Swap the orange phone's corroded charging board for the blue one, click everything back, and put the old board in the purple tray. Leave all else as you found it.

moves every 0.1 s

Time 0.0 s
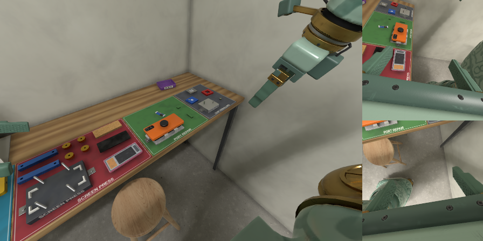C542 R551543324485594532576490564110e622526292 L426549289579539548555491417110e374566202

hold
R500497499e501494496 L500497499
R501491499e503482489 L501491499e501491498
R501484498e505471484 L501483498e502482497
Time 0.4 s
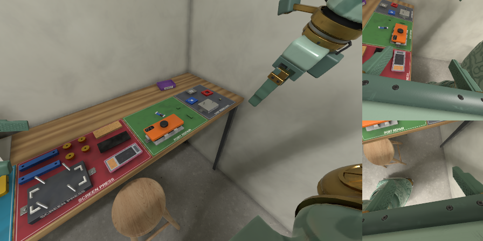C542 R551543325486594532576490564110e622524291 L426549289579539548555491417110e374566202

R501478497e504463482 L501477498e503477498
R501474498e503460482 L501474499501500501500e503475499
R500475500e502463485 L500475500e503475499
R500478500501500501500e501469489 L500479500500500500500e503477499
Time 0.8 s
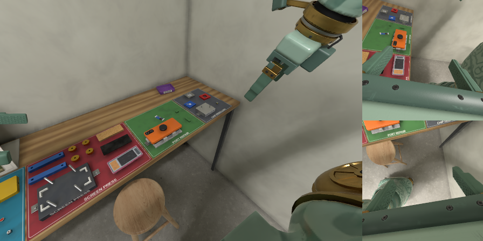C542 R549541328486594532576490564110e621517287 L424547293579539548555492417110e373564206

R500480500e501472491 L500481500e503479498
R500481500500500500500e501472492 L500481500e503479498
R500481500e500472493 L500481500e503479499
R500482500e500473493 L500482500e503480499
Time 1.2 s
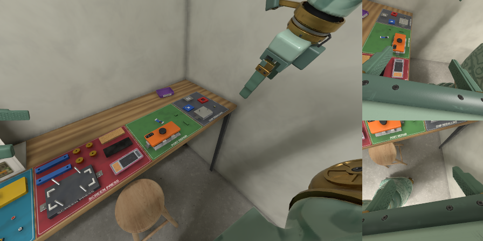C542 R547541331485593533576490564110e619512287 L422547296579539548555491417110e373564208

R500482500e500473493 L500482500e503480498
R500482500e500472493 L500482500e503479498
R500482500e499471493 L500482500e503479498
R500485500e500472494 L500486500499500500500e503481498
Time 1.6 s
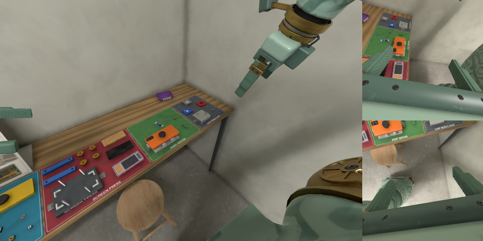C542 R546542334485593533576490564110e617509286 L420548299579539548555491417110e372563210

R500492500499500500500e499479495 L500493500e502487498
Re499490497 L500498501
hold
hold
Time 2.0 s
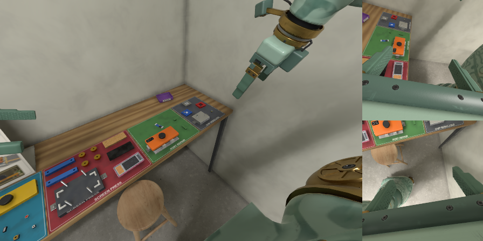C542 R545544335486594532576490564110e617506285 L420550300579539548555491417110e373563210

R500499500
hold
B500499502
B499494510
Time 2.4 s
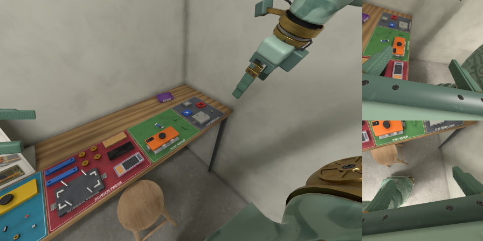C542 R545544335486594532576490564110e617506285 L420550300579539548555491417110e372563211

B498487520
B498481531
B498475541
B497469550
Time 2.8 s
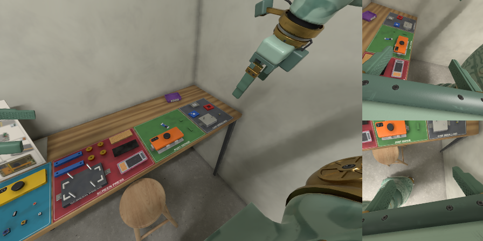C542 R545544335486594532576490564110e616506283 L420550300579539548555491417110e371563212

B497464558
B497460565
B496456570
B496454574
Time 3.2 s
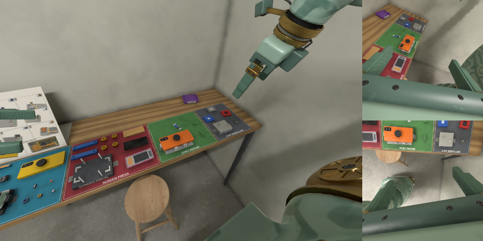C542 R545544335486594532576490564110e616506282 L420550300579539548555491417110e370563213

B497452577
B497451578
B497452578
B497453576
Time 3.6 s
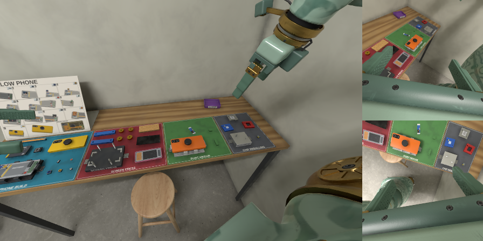C542 R545544335485594532576490564110e616506281 L420550300579539548555491417110e370563213

B497455573
B497458568
B497462562
B497466555
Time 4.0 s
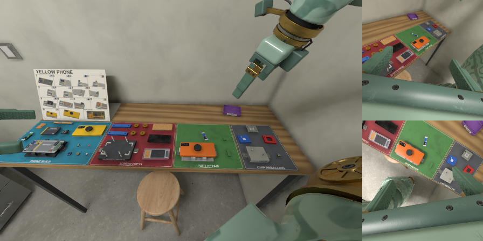C542 R545544335485594532576490564110e616506282 L420550300579539548555491417110e370563212

B497471546
B497477537
B498484527
B499490516
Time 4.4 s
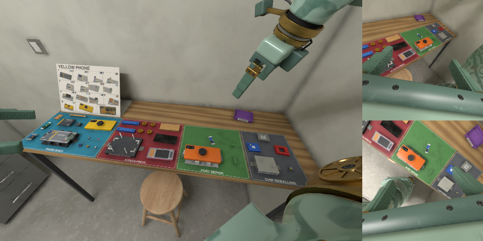C542 R545544335485594532576490564110e616506285 L420550300579539548555491417110e372563211

hold
hold
hold
hold
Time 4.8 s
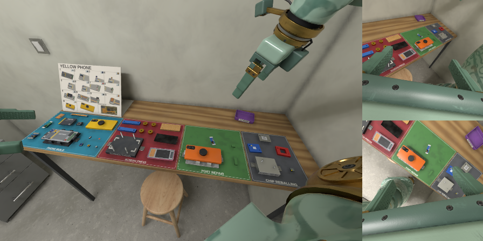C542 R545544335486594532576490564110e617506286 L420550300579539548555491417110e373563210

hold
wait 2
R498501499500499501500
R495503499499497503500e501503501
R491505500498495505500e501504502
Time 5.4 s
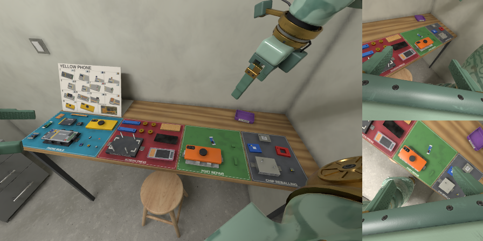C542 R544545335483594531575492565110e617506286 L420550300579539548555491417110e373563210

R487506499498494507500e502505502
R483507498498493509500e503508503
R480508497498491512500e504512504
R476508497497490515500e504513505
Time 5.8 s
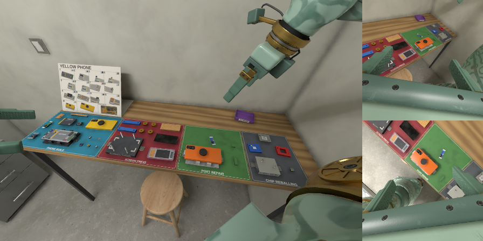C542 R537548334467591525568504574110e618510287 L420550300579539548555491417110e373563210

R472506496497490517500e504514506
R468504496497490519500e504515507
R465501495497491522500e503517508
R464497496497493525500e503519508
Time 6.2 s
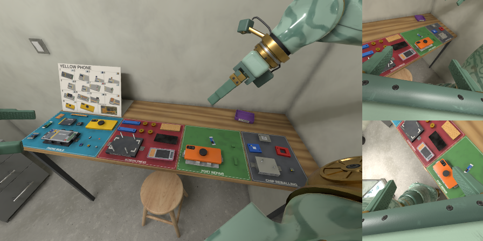C542 R523550333440579514552525582110e619516291 L420550300579539548555491417110e373563210

R464492497497494527500e504521508
R464488499497496529500e502522510
R466485503497500530500e501522510
R469483507496504530500e499522511
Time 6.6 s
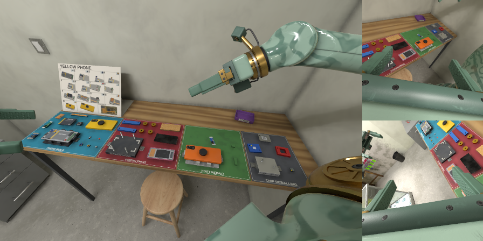C542 R508546333412548507532546583110e620525295 L420550300579539548555491417110e372563210

R474483513495507529500e498522512
R479486519494511528500
R484490525493515525500
R489497529492518521500
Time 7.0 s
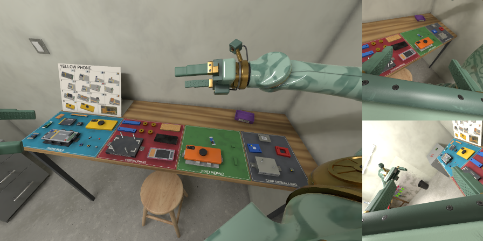C542 R498540341402510519521564574110e618535301 L420550300579539548555491417110e372563210

R494507532491521517500
R499518533490523513500
R502529532489524507500e489522515
R505539528488524501500e488518515
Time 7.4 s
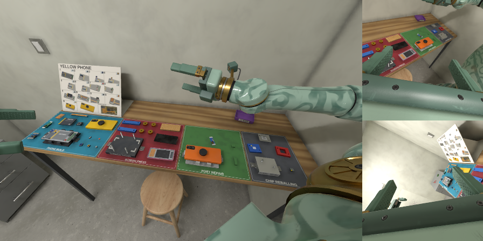C542 R497548355413497550528579555110e614545307 L420550300579539548555491417110e372563210

R507547522488523495500e486515515
R509554515488521490500e486515514
R511557508489520486500e486516514
R514559500490517482500e485514513
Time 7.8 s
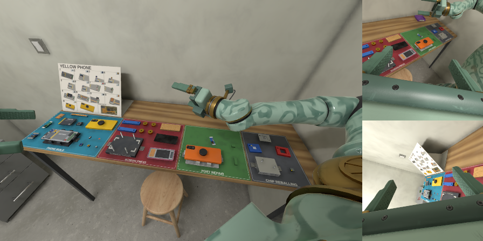C542 R501570362434517573552581528110e608551313 L420550300579539548555491417110e372563210

R515557494491514479500e485511513
R517552489492511477500e484510512
R518547486493509475500e484510512
R518542484495506475500e485509511
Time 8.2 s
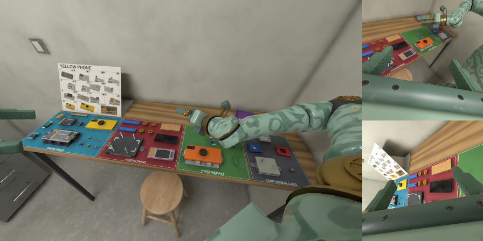C542 R508593359459545579579560508110e602556318 L420550300579539548555491417110e373563210

R518535482496503475500e486506510
R518528483497501476500e487504509
R517523484497500478500e488504508
R515518486498499480500e489504507
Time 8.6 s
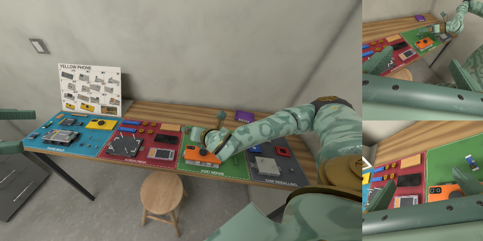C542 R516607351479560578596529504110e596558322 L420550300579539548555491417110e372563210

R513514489499498483500e490502506
R511510491500498485500e492503505
R509507492500498488500e493502504
R507505494499498491500
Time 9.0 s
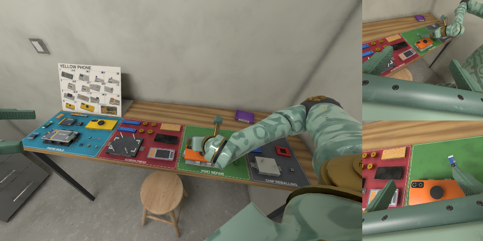C542 R521612347491564577600506507110e593559324 L420550300579539548555491417110e373563210

R504502496500499494500
R502501498500500497500
hold
hold
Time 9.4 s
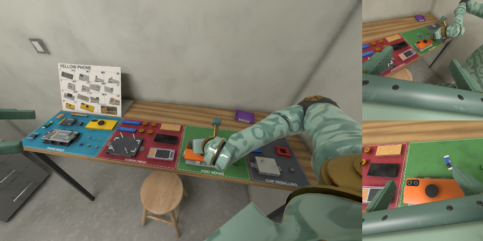C542 R522612346494564576600500508110e592560324 L420550300579539548555491417110e373563210

R500500499500500500500
hold
R501503499
R503511499
R504517500
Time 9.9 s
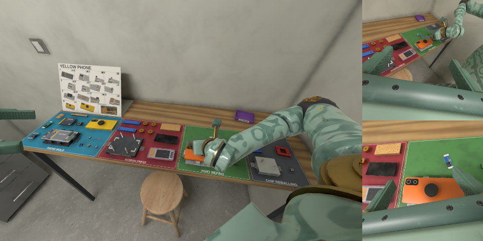C542 R522615346494564576600500508110e592560324 L420550300579539548555491417110e373563210

R503520499
R503520499
R504520499
R503519499
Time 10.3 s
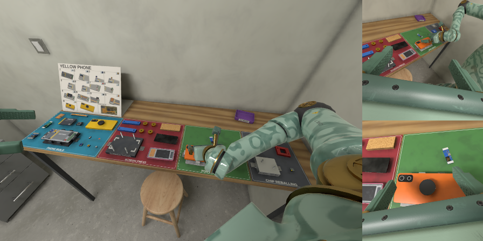C542 R524624346494564576600500508110e592564323 L420550300579539548555491417110e373563210

R503518498
R502514499500500500460
R501508499500500500460
R500504500500500500460
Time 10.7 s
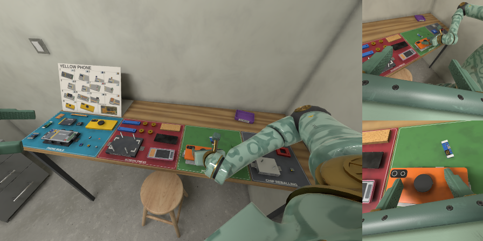C542 R524630345494564577600500508070e591566323 L420550300579539548555491417110e373563210

R500501500500500500480e498498502
hold
hold
R500500499500500500460
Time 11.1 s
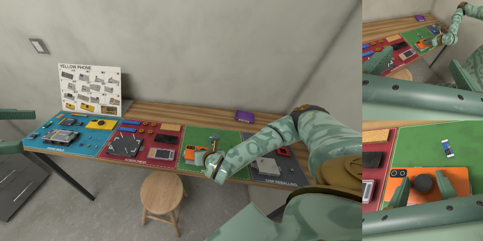C542 R524631346494564577600500508050e591566323 L420550300579539548555491417110e373563210

R500499499500500500460
R500499500500500500490
R500499500500500500490
R500499500500500500490
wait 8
R500494500
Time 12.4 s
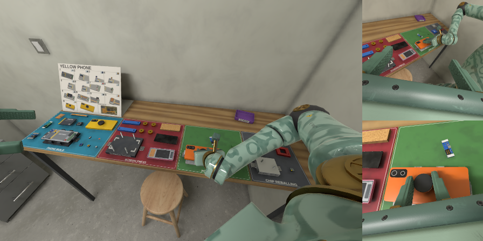C542 R524631346494564576600500508034e590566323 L420550300579539548555491417110e372563210

R500490500
R500485500
R501489499
R501493499
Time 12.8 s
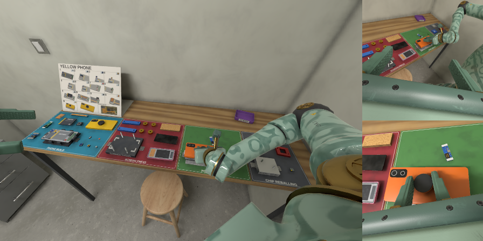C542 R524626346494564577600500508034e592564323 L420550300579539548555491417110e372563211

R500497499
hold
R500499500
hold
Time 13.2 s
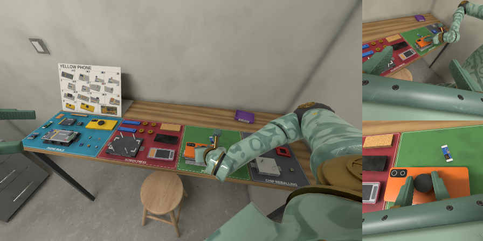C542 R524625346494564576600500508034e592564323 L420550300579539548555491417110e373563210

hold
hold
hold
R500500499
hold
R501500499
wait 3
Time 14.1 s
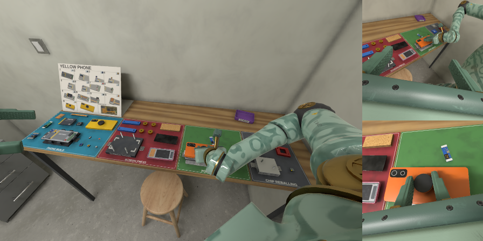C542 R524625345494564576600500508034e592564323 L420550300579539548555491417110e372563210

R502500514
R504499530
R507499541
R508499546
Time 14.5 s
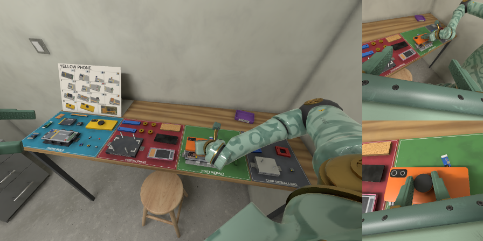C542 R526625357494564576600500507034e594560323 L420550300579539548555491417110e373563210

R508498549
R507497549
R508498549
R508498549e496491505
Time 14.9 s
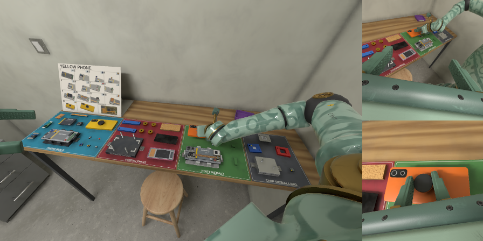C542 R530625378494564576600500507034e595556323 L420550300579539548555491417110e373563210

R508498550
R508498549500499499500
R507499545
R506501540
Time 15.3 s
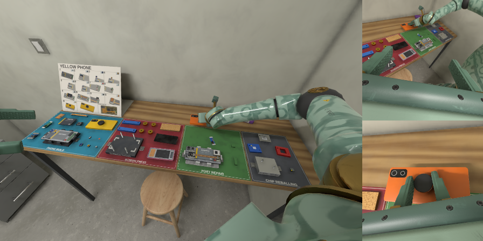C542 R533624400494565576600500508034e591554326 L420550300579539548555491417110e372563210

R504507528
R503514516
R502518506
R500518501
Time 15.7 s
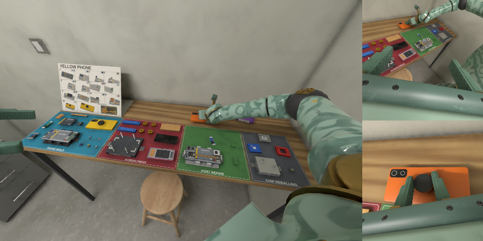C542 R534630408494564576600500508034e586557328 L420550300579539548555491417110e372563210

R500518499
R500517499
R500512499
R500506499
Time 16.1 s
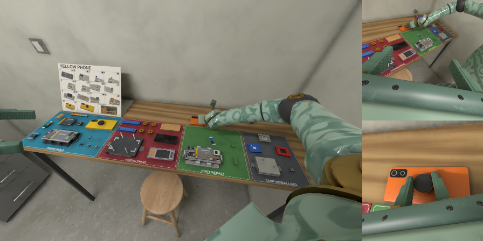C542 R534637409494564576600500508034e584560329 L420550300579539548555491417110e373563210

hold
hold
hold
R500503499500500500518
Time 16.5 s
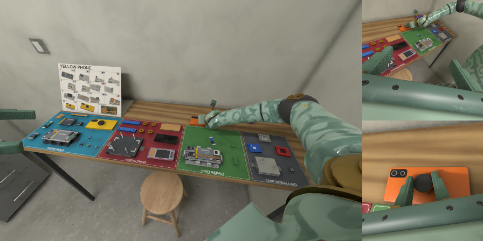C542 R534637409494564577600500508036e584561329 L420550300579539548555491417110e373563211

hold
hold
hold
R500494499
R500480499499500500500
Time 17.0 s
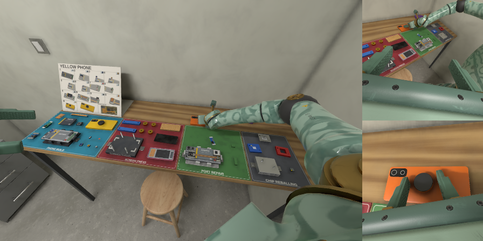C542 R534636408494564577600500508052e584560328 L420550300579539548555491417110e373563210

R500473496498503501500
R498478489497508503500
R496487484496512505500
R495495481494514506500e497495503
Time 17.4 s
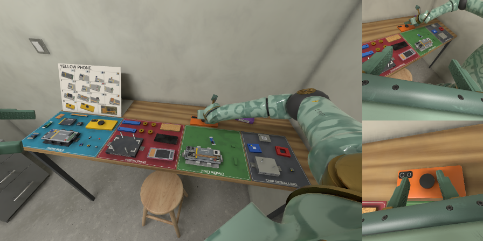C542 R533627404499567574600505498052e587556328 L420550300579539548555491417110e372563210

R495500478493516506472
R494500478494516507500
R494501477494516507500
R495501477493516507500
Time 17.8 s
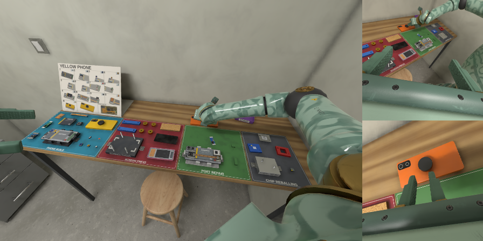C542 R531627394508574567595514473024e585555329 L420550300579539548555491417110e373563210

R494501477493516506500
R493501477493516506500
R494501477494516507500
R494501477494516507500
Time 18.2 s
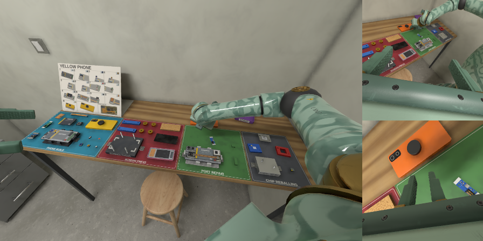C542 R528628384515582556584519450024e583556330 L420550300579539548555491417110e373563210

R494501477493516507500
R493501477493516507500
R493500477494516506500
R493500477494516506500
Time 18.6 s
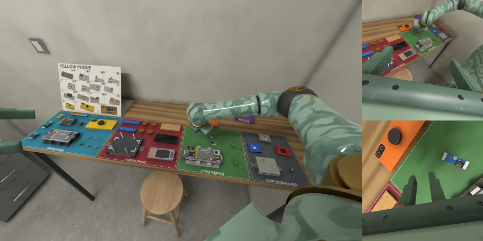C542 R525628374518588544567521429024e581556331 L420550300579539548555491417110e373563210

R493501477493516507500
R493501477493516507500
R493500477493516507500
R493500476493516507500e498496501
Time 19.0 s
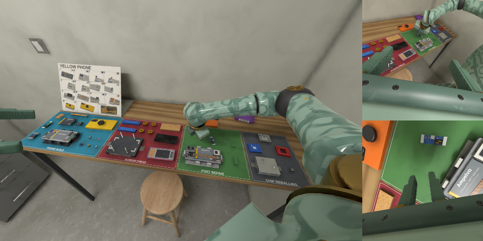C542 R522629364517594530545520413024e579556332 L420550300579539548555491417110e373563210

R493501476494516507500e498496501
R492501477494516507500
R492500477493516507500
R492500477493515507500
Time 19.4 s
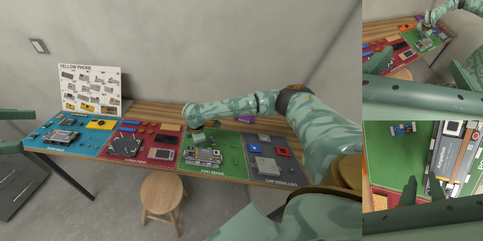C542 R518629354513598517520514403024e579555332 L420550300579539548555491417110e373563210

R492500477493515507500
R492500477493516507500
R492501479493516507500
R494502484494516507500
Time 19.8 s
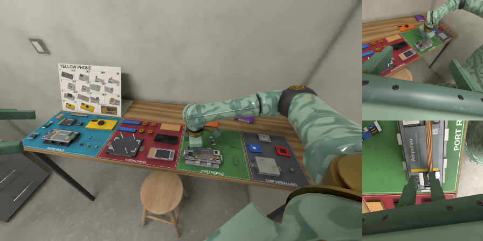C542 R514630344504600505496505400024e581555331 L420550300579539548555491417110e373563210

R496502490495512505500
R499501496
R500501499
R500501499500500500500
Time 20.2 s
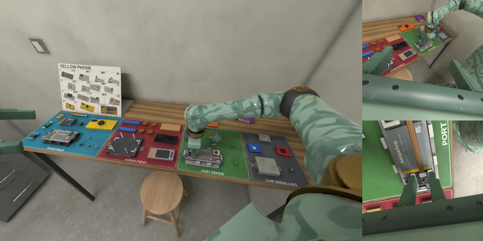C542 R513630342500600500485500401024e582556331 L420550300579539548555491417110e373563210

hold
hold
R500499500
R500502500
R499507500
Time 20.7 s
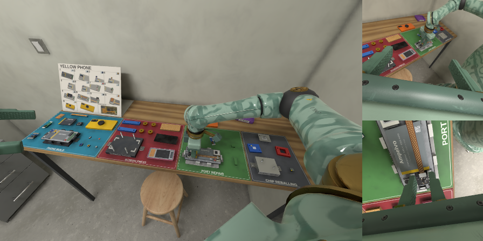C542 R513631342500600500485500401024e582556331 L420550300579539548555491417110e373563210

R499508500
R499506500
hold
hold
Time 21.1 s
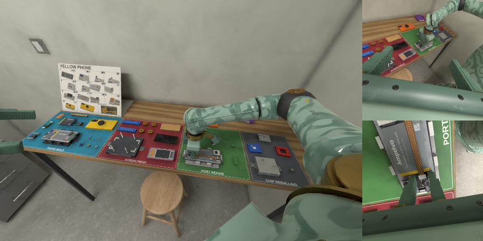C542 R513634342500600500485500401024e581558331 L420550300579539548555491417110e373563210

R500500500500500501476
hold
hold
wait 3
R500495500
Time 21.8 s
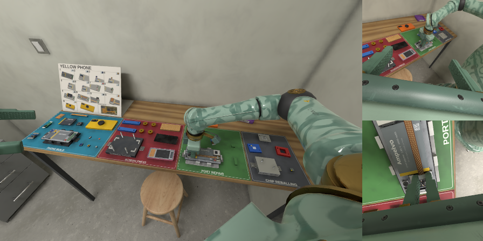C542 R513634342500600500485500401013e581558331 L420550300579539548555491417110e373563210

R500491500
R500488499
R500489501
R496492508
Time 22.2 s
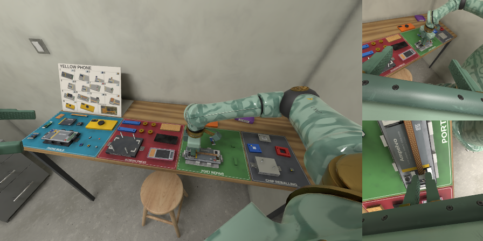C542 R512629342499600500485500401013e582556331 L420550300579539548555491417110e372563210

R491496517
R485499529500500499500
R481501536
R481501536
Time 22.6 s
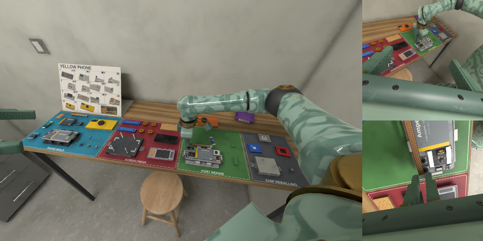C542 R506629355500600499485499401013e574556333 L420550300579539548555491417110e373563210

R484502531
R490508519
R495514509
R498520503
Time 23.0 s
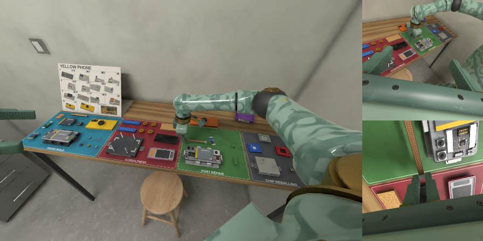C542 R501633363500600499485499401013e566559335 L420550300579539548555491417110e373563210

R500522501
R501515500
R500505499
hold
